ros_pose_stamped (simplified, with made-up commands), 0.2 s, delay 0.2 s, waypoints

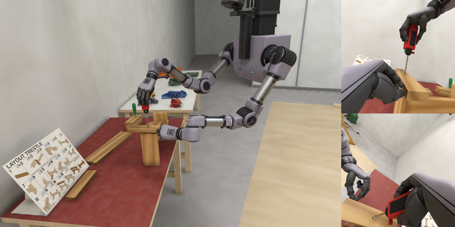R 683 -67 407, 15 -4 -99, 66 75 7, 31, tips -6 20 121, 22 62 123, 5 70 124, -14 77 121, -32 66 109. L 627 6 244, 4 -85 -52, -88 22 -43, 3, tips 15 -38 124, 21 -56 125, 5 -56 125, -11 -40 66, -27 -38 60. Base. Camera 978 1182 801, -30 -89 -34, -94 34 -6
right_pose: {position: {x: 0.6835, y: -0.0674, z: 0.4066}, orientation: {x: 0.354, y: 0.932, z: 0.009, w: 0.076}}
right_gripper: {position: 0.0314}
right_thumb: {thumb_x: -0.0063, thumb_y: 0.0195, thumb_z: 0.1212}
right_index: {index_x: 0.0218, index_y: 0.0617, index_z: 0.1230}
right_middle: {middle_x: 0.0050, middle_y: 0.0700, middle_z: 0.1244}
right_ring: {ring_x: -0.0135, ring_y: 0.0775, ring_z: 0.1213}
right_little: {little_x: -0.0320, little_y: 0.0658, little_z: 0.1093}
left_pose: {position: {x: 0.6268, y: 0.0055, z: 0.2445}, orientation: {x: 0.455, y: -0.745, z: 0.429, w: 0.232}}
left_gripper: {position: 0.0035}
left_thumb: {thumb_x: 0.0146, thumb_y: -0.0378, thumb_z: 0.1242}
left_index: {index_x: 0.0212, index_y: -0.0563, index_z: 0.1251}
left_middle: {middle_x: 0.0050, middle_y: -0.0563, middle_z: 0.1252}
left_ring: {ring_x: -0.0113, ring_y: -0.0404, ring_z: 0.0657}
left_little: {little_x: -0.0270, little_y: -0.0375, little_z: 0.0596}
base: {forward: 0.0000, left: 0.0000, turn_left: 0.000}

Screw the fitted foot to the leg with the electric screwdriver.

right_pose: {position: {x: 0.6854, y: -0.0681, z: 0.3906}, orientation: {x: 0.354, y: 0.932, z: 0.011, w: 0.080}}
right_gripper: {position: 0.0161}
right_thumb: {thumb_x: 0.0119, thumb_y: 0.0663, thumb_z: 0.1052}
right_index: {index_x: 0.0199, index_y: 0.0401, index_z: 0.1126}
right_middle: {middle_x: 0.0060, middle_y: 0.0545, middle_z: 0.1187}
right_ring: {ring_x: -0.0095, ring_y: 0.0700, ring_z: 0.1196}
right_little: {little_x: -0.0321, little_y: 0.0653, little_z: 0.1093}
left_pose: {position: {x: 0.6256, y: 0.0057, z: 0.2439}, orientation: {x: 0.452, y: -0.747, z: 0.428, w: 0.234}}
left_gripper: {position: 0.0041}
left_thumb: {thumb_x: 0.0166, thumb_y: -0.0366, thumb_z: 0.1242}
left_index: {index_x: 0.0210, index_y: -0.0562, index_z: 0.1254}
left_middle: {middle_x: 0.0050, middle_y: -0.0563, middle_z: 0.1254}
left_ring: {ring_x: -0.0114, ring_y: -0.0404, ring_z: 0.0658}
left_little: {little_x: -0.0271, little_y: -0.0378, little_z: 0.0587}
base: {forward: 0.0003, left: 0.0002, turn_left: 0.000}
